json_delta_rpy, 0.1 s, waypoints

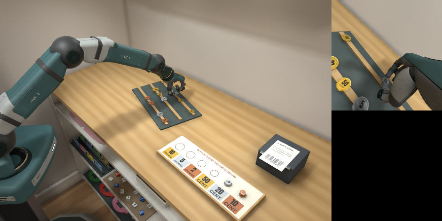R 620 456 27, 0 0 -100, 79 61 0, 6, tips 18 31 106, 18 62 108, 6 43 68. Camera 605 -563 694, -3 80 -60, 100 0 -6

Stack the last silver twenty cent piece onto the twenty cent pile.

{"arm": {"position": {"x": 11.8, "y": -43.1, "z": 16.1}, "rotation": {"roll": 0.1, "pitch": 0.2, "yaw": -0.3}, "grip": 0.00, "thumb": {"thumb_x": 0.5, "thumb_y": 4.6, "thumb_z": -2.5}, "index": {"index_x": 0.9, "index_y": -6.3, "index_z": -3.0}, "middle": {"middle_x": 0.0, "middle_y": 0.0, "middle_z": -3.4}}}
